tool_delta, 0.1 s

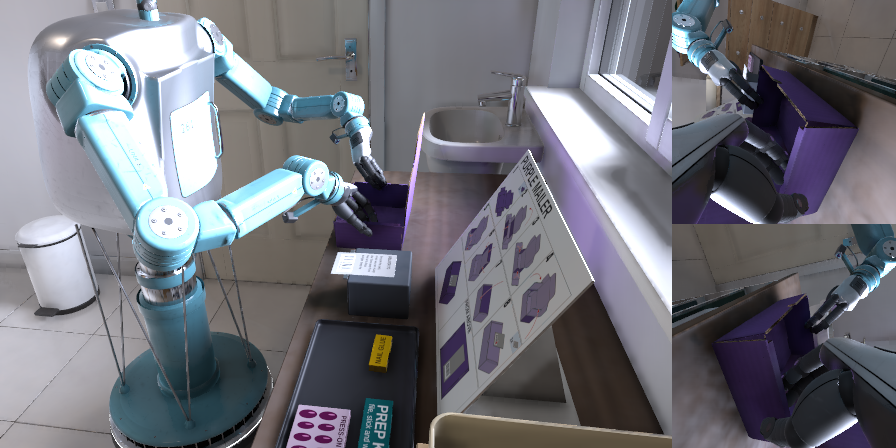R 49 521 991, 59 80 -5, 15 -5 99, 25, tips 15 28 124, 21 68 126, 4 68 126. L 95 518 1230, 58 80 -15, 21 2 98, 23, tips 15 -28 124, 21 -67 126, 4 -65 125. Base. Camera 586, -2 46 89, 100 4 0

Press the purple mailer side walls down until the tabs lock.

R487492512501500498483t500500500i500486495m501488496 L491507509497500498485t500500500i499513496m500507498 B500500500
